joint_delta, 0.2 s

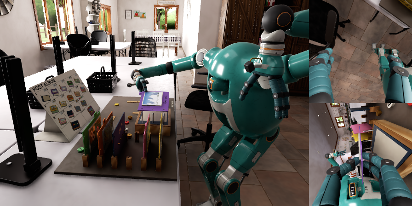R joints 38 72 -16 97 -31 65 -82, 471 -207 914, 5 98 -18, -8 -18 -98, 1, tips 0 -9 145, 12 9 146, -12 9 146. L joints 85 129 -42 120 -55 96 -66, 319 424 1053, 0 0 -100, 0 -100 0, 126, tips 0 75 145, 12 -74 147, -12 -74 147. Torso joints 393. Base. Camera 826 863 1275, -33 -87 -35, -94 35 1

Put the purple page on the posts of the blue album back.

R506492490488491508494499t500530481i500475486m500474486
